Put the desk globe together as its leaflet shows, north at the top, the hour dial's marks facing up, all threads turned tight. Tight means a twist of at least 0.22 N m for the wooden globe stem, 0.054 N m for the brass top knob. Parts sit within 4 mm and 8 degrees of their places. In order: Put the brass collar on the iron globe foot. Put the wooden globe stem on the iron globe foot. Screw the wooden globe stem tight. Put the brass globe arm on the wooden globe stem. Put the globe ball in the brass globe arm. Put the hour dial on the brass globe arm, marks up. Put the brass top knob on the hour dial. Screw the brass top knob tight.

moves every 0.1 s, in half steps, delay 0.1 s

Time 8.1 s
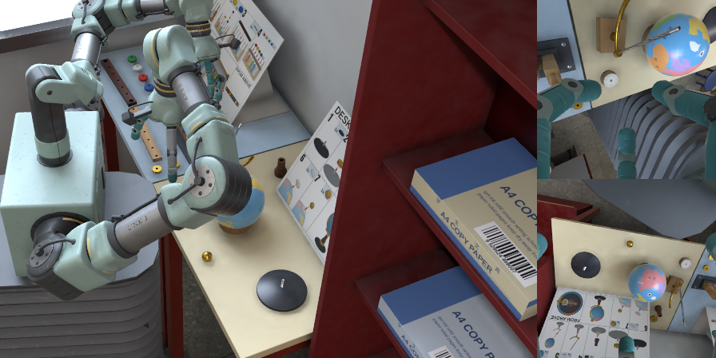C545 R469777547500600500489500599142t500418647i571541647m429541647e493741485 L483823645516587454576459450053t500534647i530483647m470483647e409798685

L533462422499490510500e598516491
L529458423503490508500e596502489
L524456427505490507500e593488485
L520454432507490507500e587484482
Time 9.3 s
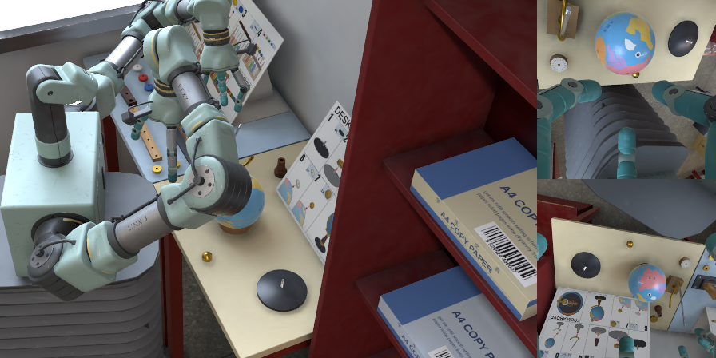C545 R469777547500600500489500599142t500418647i571541647m429541647e492740485 L493804615515593466588472462053t500534647i530483647m470483647e447791677

L499478478508494499500
L499484482
L498488488504498499500
hold
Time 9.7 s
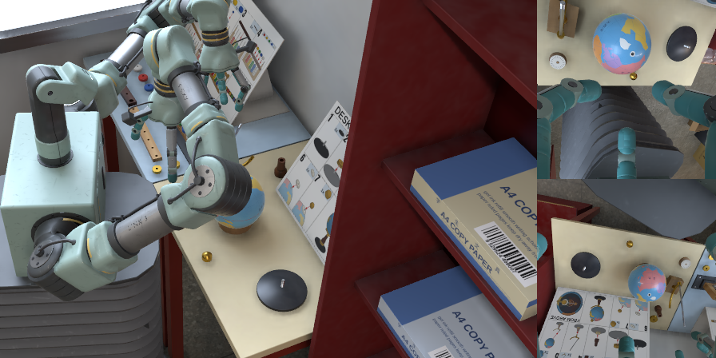C545 R469777547500600500489500599142t500418647i571541647m429541647e492740485 L493801611516594471589474464053t500534647i530483647m470483647e451786674

hold
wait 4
L499498496
hold
hold
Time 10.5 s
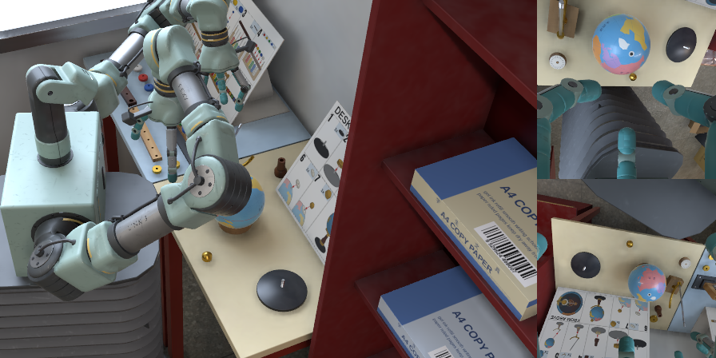C545 R469777547500600500489500599142t500418647i571541647m429541647e492740485 L493800611517595472589474464053t500534647i530483647m470483647e452785674

hold
L505490507499492504500
L517484521499480508500
L545486541498458514500
L569496558497436522500
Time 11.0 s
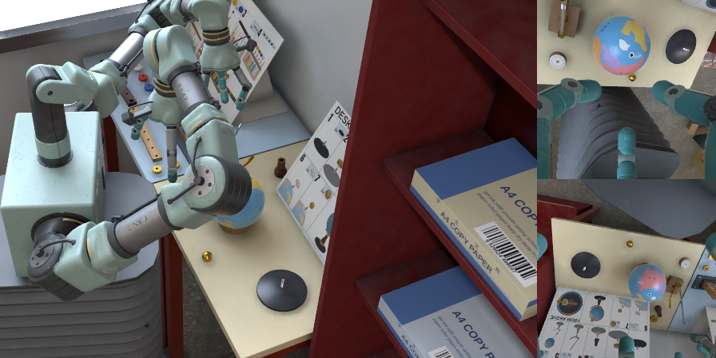C545 R469777547500600500489500599142t500418647i571541647m429541647e492740485 L495800612516595473591475467053t500534647i530483647m470483647e452785674

L589510569498414528500
L601520575500398532500
L603526575502386533500
L603528573502380531500
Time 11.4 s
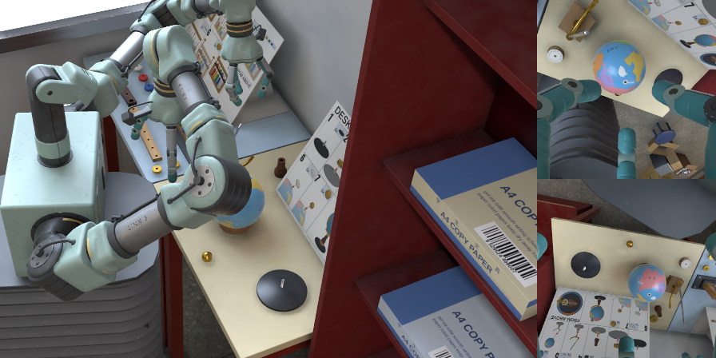C545 R469777547500600500489500599142t500418647i571541647m429541647e492740485 L508801623513596477599489509053t500534647i530483647m470483647e455783672

L599532570504376529500
L598536568506376527500e552482459
L594544566509374525500e557482453
L592552563509374521500e561490450
